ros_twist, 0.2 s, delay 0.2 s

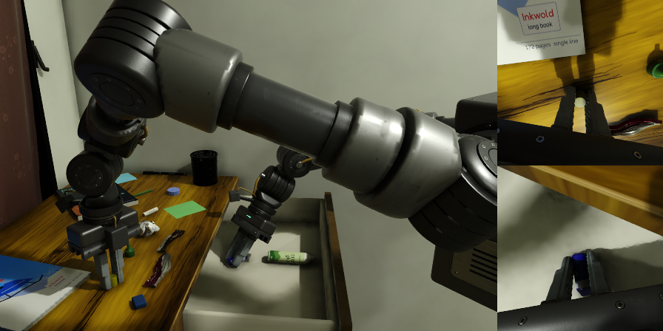R 593 208 17, 4 62 -79, 100 -7 0, 20. L 532 516 124, 0 0 -100, 25 -97 0, 15. Camera -111 691 544, 75 -57 -32, -61 -79 -2

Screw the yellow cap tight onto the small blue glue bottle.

right_twist: {linear: {x: -0.014, y: -0.015, z: 0.098}, angular: {x: 0.00, y: 0.00, z: 0.00}}
right_gripper: {position: 0.000}
left_twist: {linear: {x: -0.001, y: -0.016, z: 0.115}, angular: {x: -0.06, y: -0.07, z: 0.00}}
left_gripper: {position: 0.000}
